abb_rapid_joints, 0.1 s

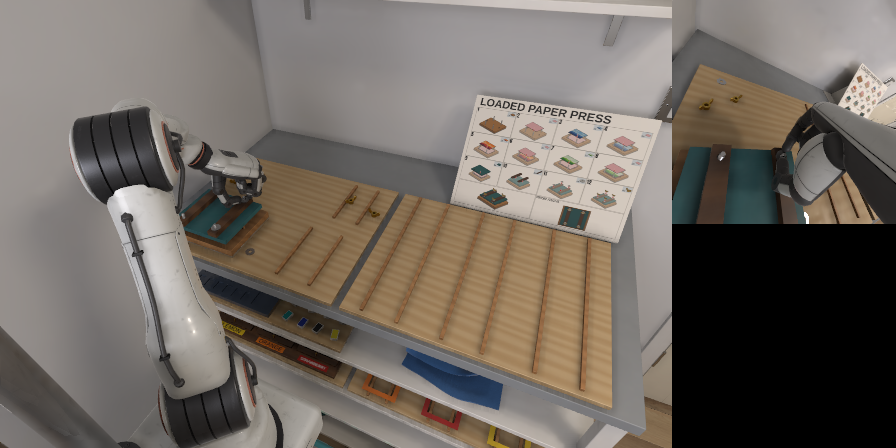R joints -45 17 102 -64 69 80, 559 314 77, 2 -1 -100, 86 -50 2, 5, tips 24 48 155, 25 84 157, 9 64 89, -14 61 79, -31 59 72. Torso joints 444. Base. Camera -103 -316 742, 66 36 -66, 44 -90 -5
MoveAbsJ [-44.8,16.8,102.4,-63.6,68.7,79.6], vmax, fine, tool0;
g_MoveTo 4.9;
Set_thumb [23.8,47.8,154.7];
Set_index [25.2,84.4,156.7];
Set_middle [9.2,63.6,89.3];
Set_ring [-14.0,61.5,79.3];
Set_little [-31.2,59.3,72.1];
Set_torso [443.7];
Set_base [0.0,0.0,0.0];

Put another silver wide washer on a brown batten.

MoveAbsJ [-44.8,16.9,102.4,-63.6,68.7,79.7], vmax, fine, tool0;
g_MoveTo 0.0;
Set_thumb [24.8,52.8,152.7];
Set_index [26.2,79.4,154.7];
Set_middle [9.2,63.7,89.3];
Set_ring [-14.2,61.7,79.0];
Set_little [-31.1,59.2,72.7];
